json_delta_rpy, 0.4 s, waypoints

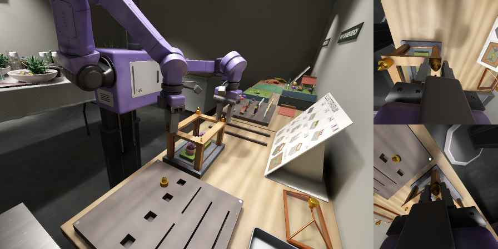R 371 -137 126, 0 1 -100, -89 46 0, 27. L 487 66 127, 0 0 -100, 99 -12 0, 34. Base. Camera 689 -560 392, -47 77 -43, 84 54 7

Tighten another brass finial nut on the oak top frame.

{"right": {"position": {"x": -0.2, "y": 1.2, "z": -1.0}, "rotation": {"roll": 0.0, "pitch": 0.0, "yaw": 48.2}, "grip": 0.37}, "left": {"position": {"x": 0.7, "y": 0.1, "z": -0.1}, "rotation": {"roll": 0.0, "pitch": 0.0, "yaw": 47.9}}}
